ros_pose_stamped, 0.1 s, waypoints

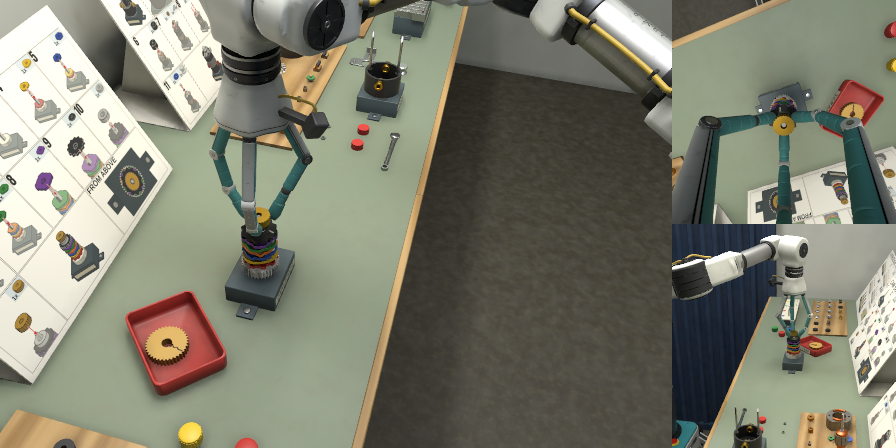R 620 -117 125, 0 0 -100, 70 71 0, 25, tips 0 -19 198, 16 9 199, -16 10 198. Base. Camera 377 392 643, 19 -70 -68, -95 -31 5
pose: {position: {x: 0.6196, y: -0.1172, z: 0.1250}, orientation: {x: 0.381, y: 0.925, z: 0.002, w: 0.000}}
gripper: {position: 0.0247}
thumb: {thumb_x: 0.0000, thumb_y: -0.0189, thumb_z: 0.1983}
index: {index_x: 0.0162, index_y: 0.0088, index_z: 0.1989}
middle: {middle_x: -0.0162, middle_y: 0.0097, middle_z: 0.1985}
base: {forward: 0.0000, left: 0.0000, turn_left: 0.000}

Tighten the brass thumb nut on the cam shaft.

pose: {position: {x: 0.6192, y: -0.1170, z: 0.1259}, orientation: {x: 0.641, y: 0.767, z: 0.002, w: 0.000}}
gripper: {position: 0.0104}
thumb: {thumb_x: 0.0000, thumb_y: -0.0090, thumb_z: 0.1953}
index: {index_x: 0.0019, index_y: 0.0024, index_z: 0.1939}
middle: {middle_x: -0.0031, middle_y: -0.0011, middle_z: 0.1935}
base: {forward: -0.0001, left: 0.0006, turn_left: 0.000}
